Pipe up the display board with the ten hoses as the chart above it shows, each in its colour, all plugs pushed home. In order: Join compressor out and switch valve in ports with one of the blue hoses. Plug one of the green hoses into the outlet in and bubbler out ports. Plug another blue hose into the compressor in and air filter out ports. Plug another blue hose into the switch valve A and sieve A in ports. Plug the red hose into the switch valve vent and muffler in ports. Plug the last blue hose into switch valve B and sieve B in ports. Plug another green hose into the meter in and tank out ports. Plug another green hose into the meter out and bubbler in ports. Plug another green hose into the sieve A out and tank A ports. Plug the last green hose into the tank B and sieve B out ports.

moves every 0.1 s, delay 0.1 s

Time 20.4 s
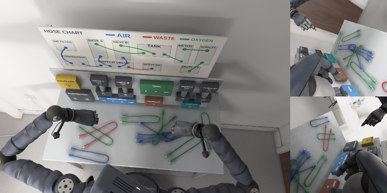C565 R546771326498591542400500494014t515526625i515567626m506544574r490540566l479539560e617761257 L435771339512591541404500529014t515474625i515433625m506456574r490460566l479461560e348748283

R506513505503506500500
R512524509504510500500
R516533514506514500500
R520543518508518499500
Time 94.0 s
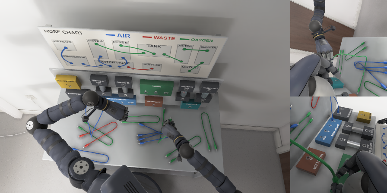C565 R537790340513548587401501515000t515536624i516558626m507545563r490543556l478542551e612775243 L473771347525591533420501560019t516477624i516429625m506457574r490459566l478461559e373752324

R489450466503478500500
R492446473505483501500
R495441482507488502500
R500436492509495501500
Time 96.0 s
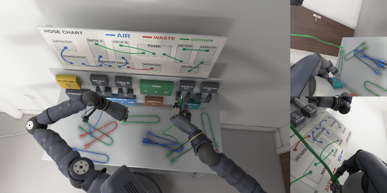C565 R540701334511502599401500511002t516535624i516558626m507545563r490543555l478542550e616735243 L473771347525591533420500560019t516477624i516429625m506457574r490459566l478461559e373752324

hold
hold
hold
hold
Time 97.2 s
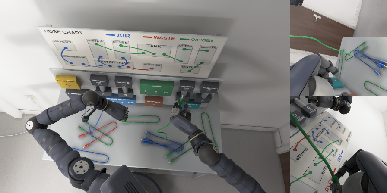C565 R540701334511502599401500511002t516535624i516558626m507545563r490543555l478542550e616735243 L473771347525591533420500560019t516477624i516429625m506457574r490459566l478461559e373752324

hold
Rt501514496
hold
hold
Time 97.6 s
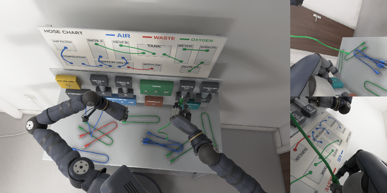C565 R540701334511502599401500511002t516535624i516558626m507545563r490543555l478542550e616735243 L473771347525591533420500560019t516477624i516429625m506457574r490459566l478461559e373752324

hold
hold
hold
hold
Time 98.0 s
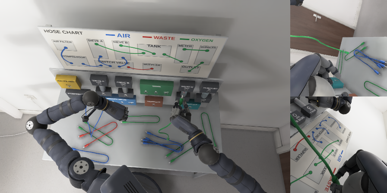C565 R540701334511502599401500511002t516535625i516558626m507545563r490543555l478542550e616735243 L473771347525591533420500560019t516477624i516429625m506457574r490459566l478461559e373752324

hold
hold
hold
hold
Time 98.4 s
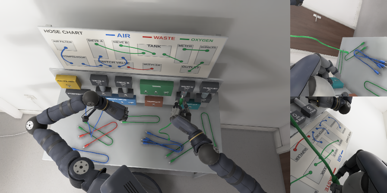C565 R540701334511502599401500511002t516535625i516558626m507545563r490543555l478542550e616735243 L473771347525591533420500560019t516477624i516429625m506457574r490459566l478461559e373752324

hold
hold
hold
hold
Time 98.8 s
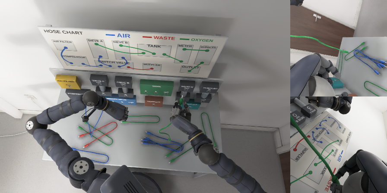C565 R540701334511502599401500511002t516535625i516558626m507545563r490543555l478542550e616735243 L473771347525591533420500560019t516477624i516429625m506457574r490459566l478461559e373752324

hold
hold
Rt500515495
hold
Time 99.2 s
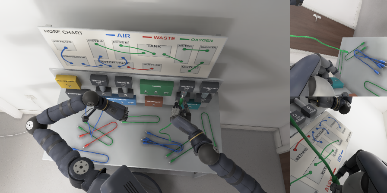C565 R540701334511502599401500511002t516535625i516558626m507545563r490543555l478542550e616735243 L473771347525591533420500560019t516477624i516429625m506457574r490459566l478461559e373752324

hold
hold
hold
hold
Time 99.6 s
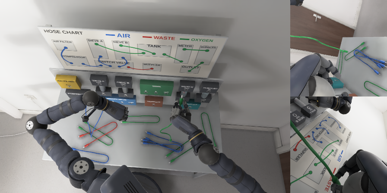C565 R540701334511502599401500511002t514535624i516558626m507545563r490543555l478542550e616735243 L473771347525591533420500560019t516477624i516429625m506457574r490459566l478461559e373752324

hold
hold
hold
hold
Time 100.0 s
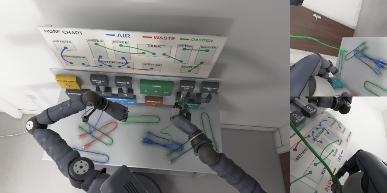C565 R540701334511502599401500511002t514535624i516558626m507545563r490543555l478542550e616735243 L473771347525591533420500560019t516477624i516429625m506457574r490459566l478461559e373752324

hold
hold
hold
hold
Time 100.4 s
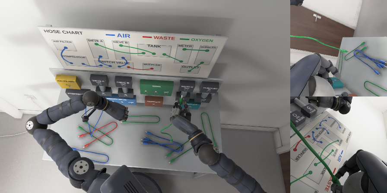C565 R540701334511502599401500511002t514535624i516558626m507545563r490543555l478542550e616735243 L473771347525591533420500560019t516477624i516429625m506457574r490459566l478461559e373752324

hold
Rt503514495
hold
hold
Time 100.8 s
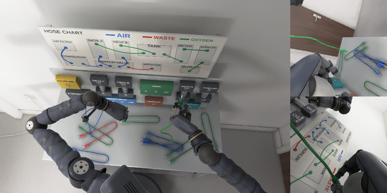C565 R540701334511502599401500511002t515535624i516558626m507545563r490543555l478542550e616735243 L473771347525591533420500560019t516477624i516429625m506457574r490459566l478461559e373752324

hold
hold
hold
hold
hold
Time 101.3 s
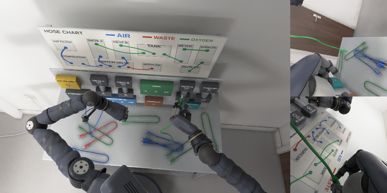C565 R540701334511502599401500511002t515535624i516558626m507545563r490543555l478542550e616735243 L473771347525591533420500560019t516477624i516429625m506457574r490459566l478461559e373752324

hold
L506504499497498502500t499501500i499499500
L515508498494494503500
L527515497490490505500
L536521495485486507500
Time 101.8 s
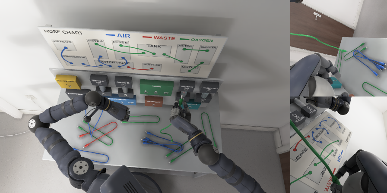C565 R539701334511502599401500511002t515535624i516558626m507545563r490543555l478542550e616735243 L477773346521593529416501555020t515478624i515428625m506457574r490459566l478461559e379755331

L546526494480482508500
L551530494477480508500
L553533493476480506500
L552534493475479504500
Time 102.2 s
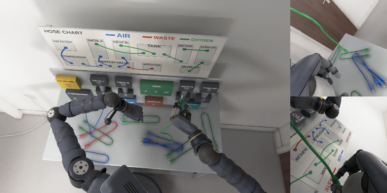C565 R540701334511502599401500511002t515535624i516558626m507545563r490543555l478542550e616735243 L497786343505600502405504530020t515478624i515428625m506457574r490459566l478461559e400763343

L551534493475479502500e538523510
L550535493475479500500e534524505
L550535493475480497500e530528500
L548535492476480495500
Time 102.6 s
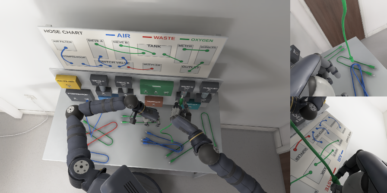C565 R540701334511502599401500511002t515535624i516558626m507545563r490543555l478542550e616735243 L516798339505595470400506502020t515478624i515428625m506457574r490459566l478461559e412771346

L543533491479482494500
L536529489482485494500
L527523485488489495500
L519517483493493497500
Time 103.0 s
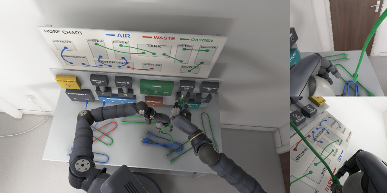C565 R540702334511502599401500511002t515535624i516558626m507545563r490543555l478542550e616735243 L536812334522580445404509474021t515478624i515428625m506457574r490459566l478461559e423784344

L512511483497497498500
L507507485
L504504488
L502503492
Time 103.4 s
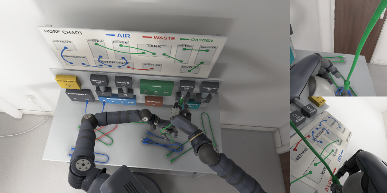C565 R540701334511502599401500511002t515535624i516558626m507545563r490543555l478542550e616735243 L542817326528576441406510468021t515478624i515428625m506457574r490459566l478461559e426789341

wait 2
L500500500
hold
Lt500497500i500504500
L500500499499500499500t500496500i500505500
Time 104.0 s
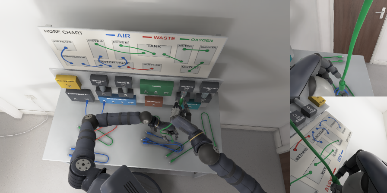C565 R540701334511502599401500511002t515535624i516558626m507545563r490543555l478542550e616735243 L543818324528576441406510468020t515478624i515428625m506457574r490459566l478461559e427790341

L501500499498499498500t500496500i500505500
L501500500499499498500t500496500i500505500
Li500505500
Lt500497500i500506500
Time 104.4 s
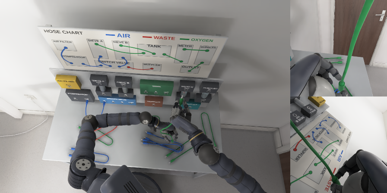C565 R540701334511502599401500511002t515535624i516558626m507545563r490543555l478542550e616735243 L543818324530574440406511467012t515473624i515435626m506457574r490459566l478461559e426791340

Lt500497500i501506500
Lt500496500i501506500
Li501506500
Lt500496500i501506500
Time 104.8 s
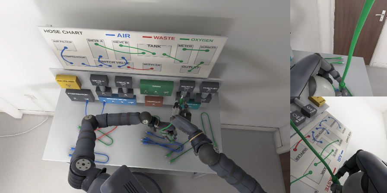C565 R540701334511502599401500511002t515535624i516558626m507545563r490543555l478542550e616735243 L543818324530574440406512467005t515469624i516442626m506457574r490459566l478461559e426791340

Lt501495499i501506498
Lt502483494i503517492m500500498r500500497l501500498
Lt503473489i505526486m500500497
Lt503471487i505528485m500500497r500500497l501499497
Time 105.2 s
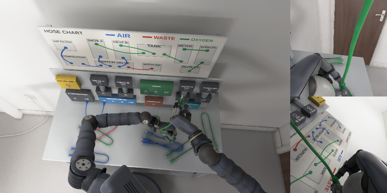C565 R540701334511502599401500511002t515535624i516558626m507545563r490543555l478542550e616735243 L543818324530574440406512467002t515468624i517444625m506457573r490459565l479461558e426791340

Lt504471487m500500497r500500497
Lm500500497l500500498
Li505529485m500500497r500500497l500500498
Lm500500497l500500498
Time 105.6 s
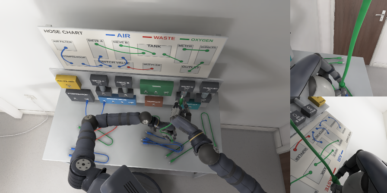C565 R540701334511502599401500511002t515535624i516558626m507545563r490543555l478542550e616735243 L543818324530574440406512467001t515466623i517444625m507456568r491459561l479460555e426791340

Lm500500497r499500497l500499498
hold
Lt505472488m500500497r500499497l500499498
hold
hold
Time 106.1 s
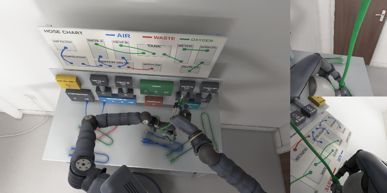C565 R540701334511502599401500511002t515535624i516558626m507545563r490543555l478542550e616735243 L543818324530574440406512467001t514466623i517444625m507456564r490459557l478459551e426791340

Lm500499499r500499499
R502503501
R507508503499500501500
R514517505497499501500 L501501501502501500500
R522528507495498501500t501514495 L504502504505501500500
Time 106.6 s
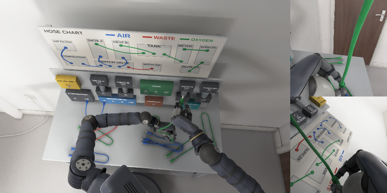C565 R542704335511503599401500511002t515535624i516558626m507545563r490543555l478542550e616736243 L543818324530575441406512467001t514466623i517444625m507455563r490458556l478459551e426791340

R530538510494498500500 L508503509511502499500
R536545512493498500500 L511505514518503499500
R538548514492498501500 L514507518523503498500e513491507
R538549514492497501500 L517508521527503497500
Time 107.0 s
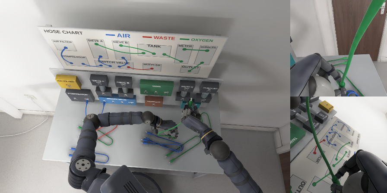C565 R557724340507514599400500507002t515535624i516558626m507545563r490543555l478542550e619747233 L548821331529587460405521475001t514466623i517444625m507455563r490458556l478459551e431788342

R538549514492497500500 L518509521530503497500
R539549514491498500500 L519509519530502497500
R539549514491498500500 L520509519530502497500
R538550514492497500500e498518500 L521508520530501498500t506472488r499499499
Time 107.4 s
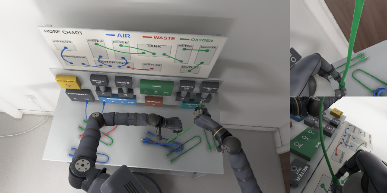C565 R574746346503526596400500503002t515535624i516558626m507545563r490543555l478542550e619757230 L556825341532595499406532491001t514466623i517444625m507455563r490458556l478459551e438788343

R538550514492497500500 L522508522530499500500
R538549514492498500500 L523508524530498502500
R538550514492498500500 L524507525530497503500
R539549514492498499500 L524507525531495503500
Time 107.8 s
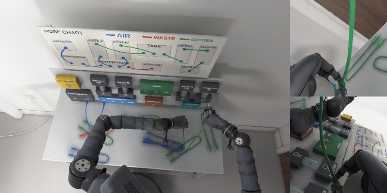C565 R588765351499536593400499500002t515535624i516558626m507545563r490543555l478542550e617763232 L565827352530588536405532502002t515466623i517444625m507455563r490457556l478459551e446791340

R538549514492498499500e494510521 L522507522530494503500
R538549514491498499500t502517494i503482493r500500501 L519506518527493502500
R535546513492498499500t503520492i504480491 L515506513521494501500
R531541512493498499500t503523491i505477490 L510504508514496501500
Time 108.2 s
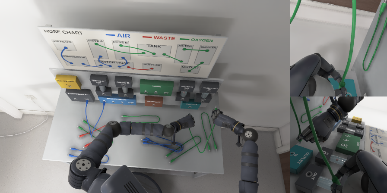C565 R606790358496548588400500495002t515535624i517558626m507545563r490543556l478542550e613770244 L574830362522565573403525506002t515466624i517444625m507455563r490457556l478459551e460798332

R525532510494499500500t503526489i504474488 L505502505508498500500
R517521507496500500500t504529487i505472486 L502501502504499500500
R509512503498500499500t504530486i506471485
Rt504527488i505474487 L499500499
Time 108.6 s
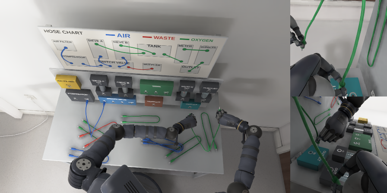C565 R614800361494553584400499493001t514536624i516558625m507545563r490543556l478542550e609772253 L576830364520559578403524506002t515466624i517444625m507455563r490457556l478459551e463799330

Rt503519493i503481492r500500499
Rt502513496i502486495
hold
L500502502
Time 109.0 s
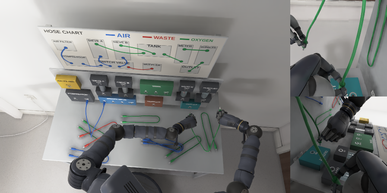C565 R614800361494553584400500494002t515535624i516558626m507545563r490543555l478542550e609771253 L576830364520559578403524506002t515466624i517444625m507455563r490457556l478459551e463799330

Rt502515495 L500506505
R500500500 L502512508499501500500
L503517512498502500500
L503517515
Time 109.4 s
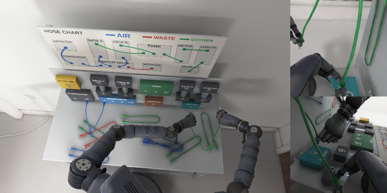C565 R614800361495553584400500494002t515535624i516558626m507545563r490543555l478542550e609771253 L576834367520560577403524507002t515466624i517444625m507455563r490457556l478459551e463799329

L502514515
L501509512
L501505509
L501501507
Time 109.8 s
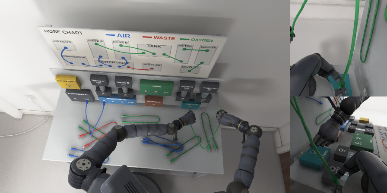C565 R614800361494553584400500494002t515535624i516558626m507545563r490543555l478542550e609771253 L577839373521561577403524507002t516466624i517444625m507455563r490457556l478459551e466799328

L500500505
L500499503
L500500502499500500500
Lt506472488
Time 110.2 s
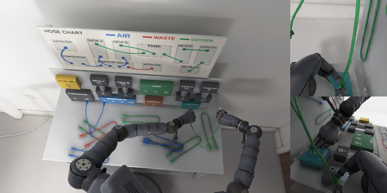C565 R614800361494553584400500494002t515535624i516558626m507545563r490543555l478542550e609771253 L578839375521561576403524507002t516466624i517444625m507455563r490457556l478459551e466798328

hold
hold
hold
hold
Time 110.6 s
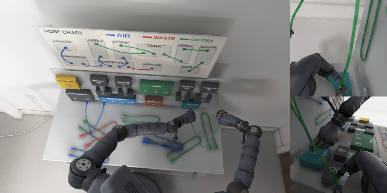C565 R614800361494553584400500494002t515535624i516558626m507545563r490543555l478542550e609771253 L578840375521561576403524507002t518466624i517444625m507455563r490457556l478459551e466798328

hold
hold
hold
hold
hold
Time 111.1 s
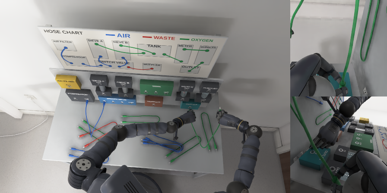C565 R614800361494553584400500494002t515535624i516558626m507545563r490543555l478542550e609771253 L578840375521561576403524507002t518467624i517444625m507455563r490457556l478459551e466798328

L501498501
L502497502
Rt503515495 L502497501t502472488
hold
L500499501
